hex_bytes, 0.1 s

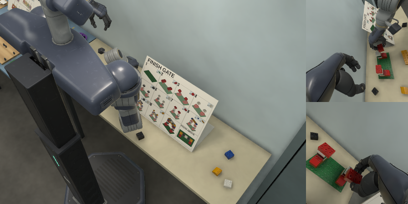R -139 1189 1083, -4 100 -3, 56 5 83, 26, tips 15 27 124, 23 68 125, 7 68 125, -10 42 56, -22 41 51. L -274 1017 1246, 0 100 0, -97 0 22, 42, tips 15 -18 125, 24 -75 125, 6 -75 125, -10 -41 66, -21 -39 59. Base. Camera 1328, 0 80 60, 100 1 0

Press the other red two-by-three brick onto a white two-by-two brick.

80587C8557E77F7852E308008008008008008008008008008008008008008008008008008008008008008F7800800800800800800800800800800800800800800800800800800
